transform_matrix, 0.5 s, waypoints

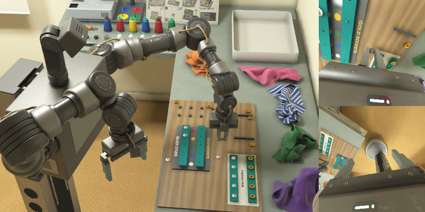R 372 -211 456, 0 0 -100, -50 -86 0, 110. L 528 349 82, 1 0 -100, 94 33 0, 16. Base. Camera 790 -994 1452, -28 70 -66, 94 35 -3
right matrix: 0.864 -0.504 0.002 0.372 -0.504 -0.864 0.000 -0.211 0.002 -0.001 -1.000 0.456; gripper: 0.110
left matrix: -0.328 0.945 0.005 0.528 0.945 0.328 -0.002 0.349 -0.004 0.004 -1.000 0.082; gripper: 0.016
base: 0.000 0.000 0.000

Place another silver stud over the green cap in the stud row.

right matrix: 0.864 -0.504 0.003 0.372 -0.504 -0.864 -0.001 -0.212 0.003 -0.001 -1.000 0.456
left matrix: -0.328 0.945 -0.002 0.417 0.945 0.328 -0.005 0.317 -0.005 -0.004 -1.000 0.080; gripper: 0.013
